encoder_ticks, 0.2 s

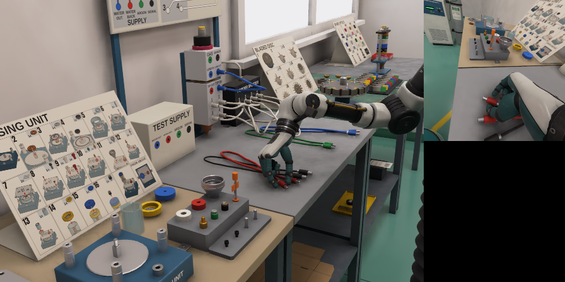R joints 11 25 99 52 -72 -1, 489 -256 15, -9 40 -91, 97 23 0, 14, tips 15 26 124, 15 67 125, 7 43 74, -10 40 66, -22 39 60. Torso joints 335. Base. Camera 900 800 548, -19 -92 -34, -97 22 -4
2177,2329,3174,2634,1230,2031,14,15,26,124,15,67,125,7,43,74,-10,40,66,-22,39,60,335,0,0,2048

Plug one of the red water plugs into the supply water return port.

2176,2330,3173,2634,1231,2030,14,15,26,125,15,67,125,6,43,74,-10,40,66,-21,39,60,335,0,0,2048
